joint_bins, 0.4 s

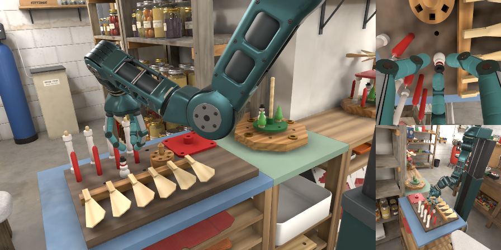R joints -43 24 93 -38 -98 -124, 453 250 914, 1 -1 -100, -90 43 -1, 28, tips 0 -23 153, 19 11 152, -19 11 152. Torso joints 722. Base. Camera -216 317 1213, 88 -30 -36, -35 -94 -6

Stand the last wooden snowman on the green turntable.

120 130 99 129 148 147 49 128 128 128 128 128 128 128 128 128 128 128 128 128
